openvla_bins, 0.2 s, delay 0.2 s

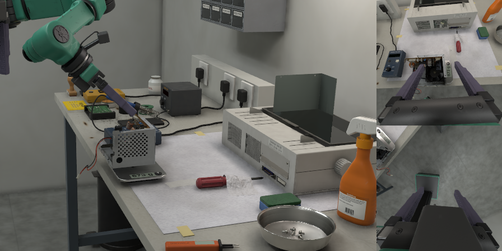R -377 -101 1082, -3 96 29, -41 25 -88, 80. L -149 -46 1353, 64 62 46, 38 27 -88, 80. Camera 1327, 3 -96 -28

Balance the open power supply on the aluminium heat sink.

128 128 128 128 128 128 255 128 128 128 128 128 128 255
